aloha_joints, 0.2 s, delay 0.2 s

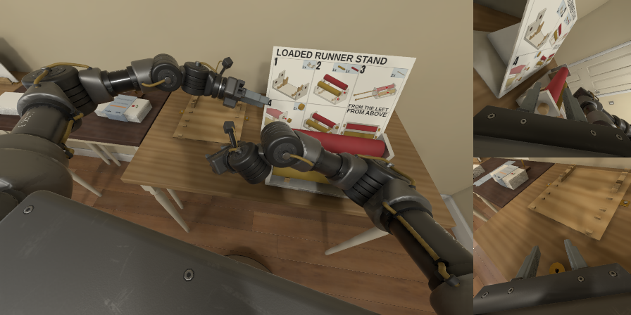R joints 62 -3 -76 106 -61 -57 -70, 443 197 51, 45 63 -63, 82 -58 0, 48. L joints 78 47 -84 100 -22 21 -57, 591 95 168, 20 -93 -30, -58 -36 73, 43. Torso joints 646. Base. Camera 120 23 526, 56 18 -81, 31 -95 0
[1.362, 0.817, -1.464, 1.747, -0.376, 0.365, -0.993, 0.39, 1.075, -0.059, -1.321, 1.854, -1.063, -0.990, -1.230, 0.44, 0.646, 0.000, 0.000, 0.000]

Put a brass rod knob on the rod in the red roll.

[1.362, 0.816, -1.464, 1.746, -0.376, 0.366, -0.992, 0.39, 1.188, -0.080, -1.358, 1.972, -1.407, -0.912, -0.776, 0.44, 0.646, 0.000, 0.000, 0.000]
